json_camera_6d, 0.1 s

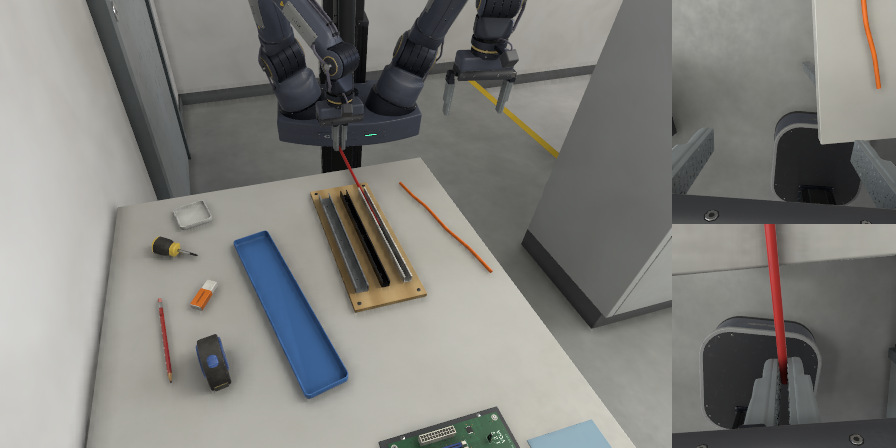R 8 -208 1144, -1 74 67, -96 18 -20, 6. L 303 -257 959, 0 73 68, -100 6 -7, 110. Base. Camera 650, 0 -73 -68
{"right": {"position": [0.008, -0.208, 1.144], "rotation": [0.272, 0.651, -0.709, -0.962, 0.180, -0.204], "gripper": 0.006}, "left": {"position": [0.303, -0.257, 0.959], "rotation": [0.087, 0.681, -0.727, -0.996, 0.057, -0.066], "gripper": 0.110}, "base": [0.000, 0.000, 0.000]}

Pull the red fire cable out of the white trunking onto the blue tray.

{"right": {"position": [-0.006, -0.242, 1.180], "rotation": [0.272, 0.655, -0.705, -0.962, 0.179, -0.204], "gripper": 0.000}, "left": {"position": [0.303, -0.256, 0.959], "rotation": [0.087, 0.679, -0.728, -0.996, 0.058, -0.066], "gripper": 0.110}, "base": [0.000, 0.000, 0.000]}
